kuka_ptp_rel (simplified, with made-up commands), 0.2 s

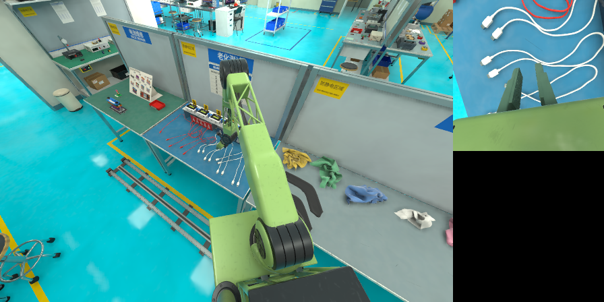R joints -2 70 111 -41 -31 -2, 846 111 78, 35 35 -87, 71 -70 1, 26. Torso joints 973. Base. Head -10 52. Camera 14 182 1088, 61 -11 -79, -17 -99 0

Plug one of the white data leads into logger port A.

PTP_REL {A1 -1.39, A2 0.47, A3 -3.81, A4 -15.42, A5 1.96, A6 6.17}
